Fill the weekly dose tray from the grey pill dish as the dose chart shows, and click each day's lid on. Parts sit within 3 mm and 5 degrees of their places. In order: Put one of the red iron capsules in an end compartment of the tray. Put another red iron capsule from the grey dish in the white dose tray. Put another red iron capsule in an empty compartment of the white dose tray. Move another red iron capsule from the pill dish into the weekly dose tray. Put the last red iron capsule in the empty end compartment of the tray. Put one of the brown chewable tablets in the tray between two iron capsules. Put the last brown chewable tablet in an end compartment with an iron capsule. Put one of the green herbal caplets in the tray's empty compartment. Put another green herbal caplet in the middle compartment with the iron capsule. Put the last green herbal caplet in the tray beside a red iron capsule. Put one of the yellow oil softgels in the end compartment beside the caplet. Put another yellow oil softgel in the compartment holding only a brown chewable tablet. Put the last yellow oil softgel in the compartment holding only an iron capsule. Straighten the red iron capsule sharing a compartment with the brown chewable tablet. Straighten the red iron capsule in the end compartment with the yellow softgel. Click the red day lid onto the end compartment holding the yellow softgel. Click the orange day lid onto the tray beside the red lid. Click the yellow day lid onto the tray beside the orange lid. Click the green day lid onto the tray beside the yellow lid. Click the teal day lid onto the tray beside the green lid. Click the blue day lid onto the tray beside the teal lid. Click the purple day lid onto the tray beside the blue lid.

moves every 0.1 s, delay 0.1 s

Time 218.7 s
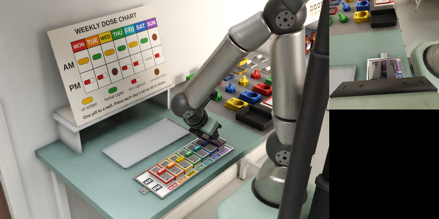C531 R536683510546576545570500428011e566569471

R500503500
hold
hold
hold
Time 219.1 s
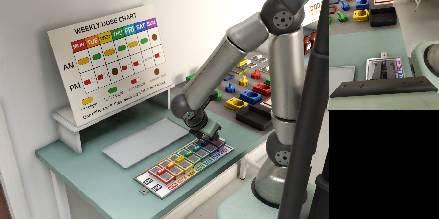C531 R536684510546577545570500428011e565569472

R500500500500500500510
R500500500500500500506
hold
hold
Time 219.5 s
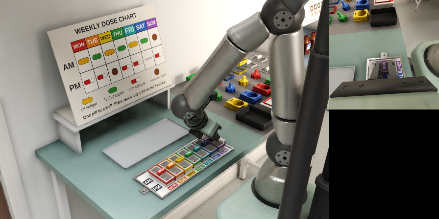C531 R536684510546577545570500428017e565569472

R500501500
R500504500
R501506501
R501507501
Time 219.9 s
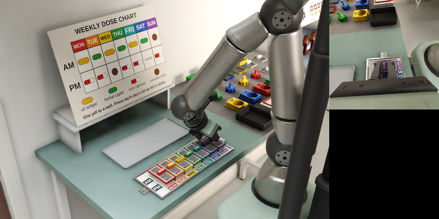C531 R536684510546576545569500428017e564569472

R502509502
R502510502
R502511502
hold
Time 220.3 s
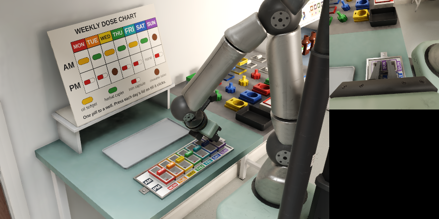C531 R536685510547576546570500428017e563569472

hold
R501496501
R500480500498500502500
R500467499495500505500
R500463499491500509540
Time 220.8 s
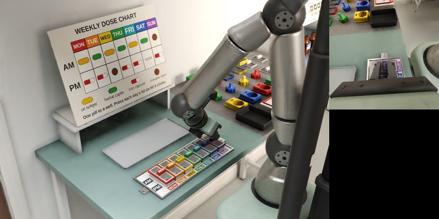C531 R536679510545578544570500428017e573568468

R500457500487500513540
R499451500485500516540
R500454500486500515540
R500463500488500512536
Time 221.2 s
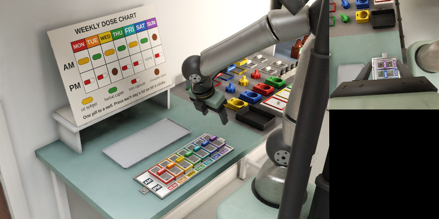C531 R536660510527592527569501428087e597569459

R500479500493500506500
hold
hold
hold
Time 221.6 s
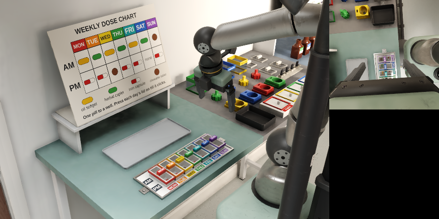C531 R536652510520596519570500428110e601570457

R500500500
hold
hold
hold
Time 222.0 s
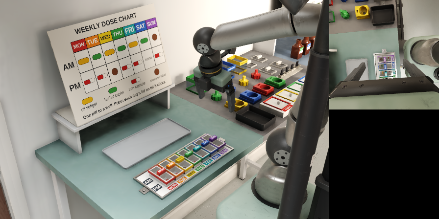C531 R536652510520596519569500428110e601570457

hold
hold
hold
hold
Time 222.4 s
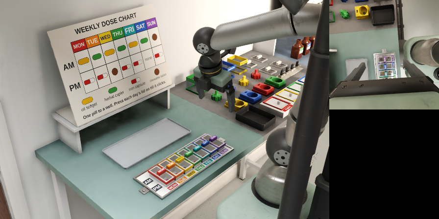C531 R536652510520596519569500428110e600570457

done
